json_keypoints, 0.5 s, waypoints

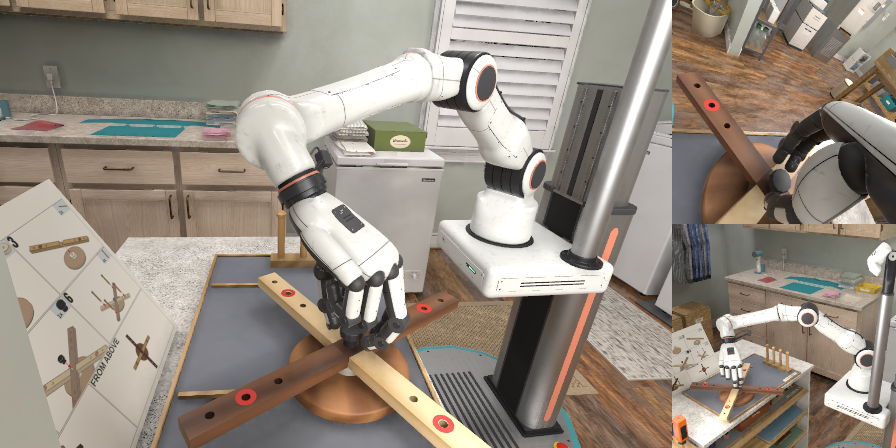R 549 427 99, 1 0 -100, -78 63 0, 40, tips 21 36 176, 34 98 178, 9 97 177, -14 57 94, -30 56 84. Camera 671 879 448, -17 -91 -39, -98 16 6
{"arm": {"points": [548.1, 426.3, 219.5, 572.7, 407.9, 99.6, 526.0, 445.9, 99.3], "thumb": [21.0, 36.1, 176.3], "index": [33.8, 97.8, 177.6], "middle": [8.8, 97.4, 177.4], "ring": [-13.9, 56.9, 93.9], "little": [-30.2, 55.9, 84.3]}}

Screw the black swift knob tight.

{"arm": {"points": [548.1, 426.6, 220.1, 569.1, 410.0, 100.2, 528.6, 443.2, 100.0], "thumb": [21.0, 40.1, 176.3], "index": [33.8, 93.8, 177.6], "middle": [8.8, 92.1, 177.5], "ring": [-13.9, 57.0, 94.1], "little": [-30.2, 56.6, 83.6]}}
